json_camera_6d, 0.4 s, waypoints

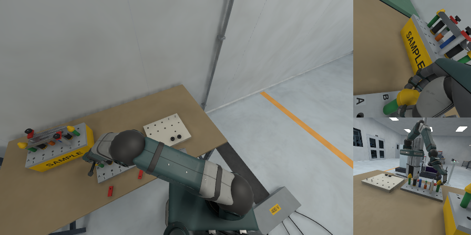R -490 273 786, -2 59 81, -95 -26 17, 27, tips 16 26 124, 24 67 125, 6 67 125. Base. Head 0 54. Camera 898, 0 -59 -81
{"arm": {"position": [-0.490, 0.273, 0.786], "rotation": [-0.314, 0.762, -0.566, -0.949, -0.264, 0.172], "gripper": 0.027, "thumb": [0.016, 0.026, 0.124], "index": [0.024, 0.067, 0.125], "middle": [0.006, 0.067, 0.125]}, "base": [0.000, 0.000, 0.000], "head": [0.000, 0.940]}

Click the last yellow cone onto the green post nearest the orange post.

{"arm": {"position": [-0.490, 0.273, 0.785], "rotation": [-0.314, 0.762, -0.566, -0.949, -0.259, 0.178], "gripper": 0.032, "thumb": [0.016, 0.022, 0.124], "index": [0.024, 0.071, 0.125], "middle": [0.006, 0.070, 0.125]}, "base": [0.000, 0.000, 0.000], "head": [0.000, 0.940]}
